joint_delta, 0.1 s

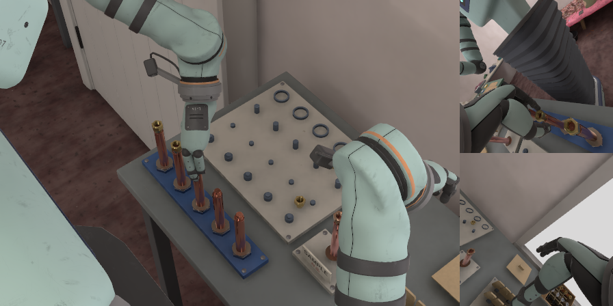R joints 31 13 -18 121 62 -142 86, 449 -130 269, 0 0 -100, 100 0 0, 81, tips 13 -10 103, 18 89 104, 3 90 105. L joints 62 60 -89 97 138 -68 -79, 347 201 115, 0 1 -100, 61 79 1, 16, tips 13 -19 104, 13 -59 106, 5 -37 61. Torso joints 376. Base. Camera 2 -404 998, 35 52 -78, 80 -61 -4

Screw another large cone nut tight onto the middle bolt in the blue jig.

Rt500500500 L464568503581401710647500t500500500i500500500m500500500 B500500500
